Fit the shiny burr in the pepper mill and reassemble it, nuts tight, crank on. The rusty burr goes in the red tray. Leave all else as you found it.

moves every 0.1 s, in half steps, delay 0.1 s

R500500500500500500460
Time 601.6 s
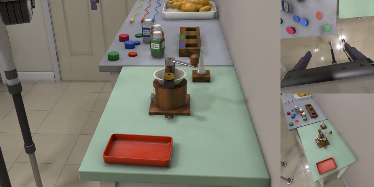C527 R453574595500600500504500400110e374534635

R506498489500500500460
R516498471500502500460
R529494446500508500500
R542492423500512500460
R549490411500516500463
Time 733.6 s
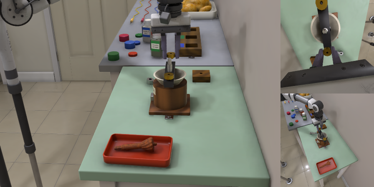C527 R518597501500600500400500500025e471535578

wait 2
R499502502
R500504503
R502508501
R500508500
R500506500
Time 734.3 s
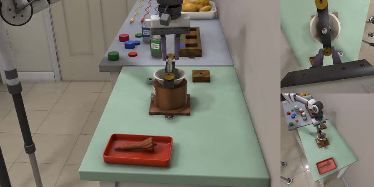C527 R518598501500600500400500500025e471535578

R500502500
hold
hold
R500506500
R500512500500508500500
R500510500500546500500
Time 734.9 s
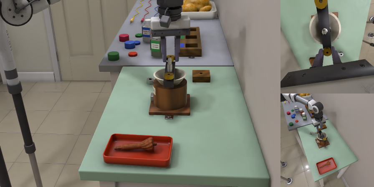C527 R518599501500600500400500500025e471536578

R500504500500588500500
R500504500500608500500
R500504500500612500500
R500504500500612500500
R501504498500612500500
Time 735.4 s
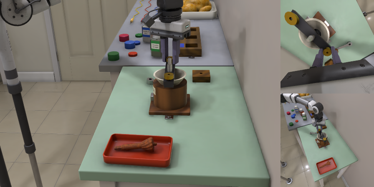C527 R518600501500600500434500575025e472541579

R501504498500614500500
R501504498500614500500
R501504498500612500500
R501504498500612500500
R501504498500614500500
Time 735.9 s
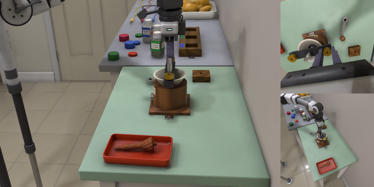C527 R518600501500600500531500595025e473545579

R501504498500614500500
R501502498500612500500
R501502498500612500500e504520498
R503502497500612500500
R503502497500614500500
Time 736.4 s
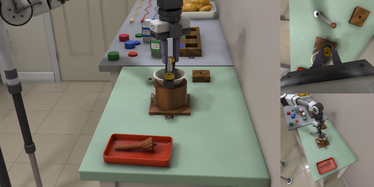C527 R518600501500600500598500521025e474549579

R501502498500614500500
R501502498500612500500
R500502497500612500500
R500502497500614500500
R500502497500614500500
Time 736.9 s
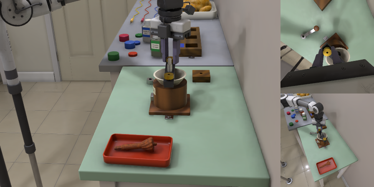C527 R518600501500600500567500426025e474552579

R500502497500612500500
R500502497500612500500
R501502498500614500500
R501502498500614500500
R501502498500604500510
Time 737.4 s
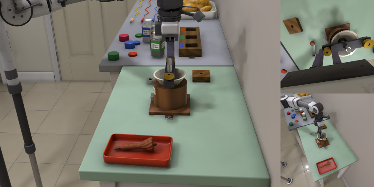C527 R518600501500600500470500405025e475554579

R501502498500566500508
R500502500500524500500
hold
R500500500500492500500
R500498500500454500500
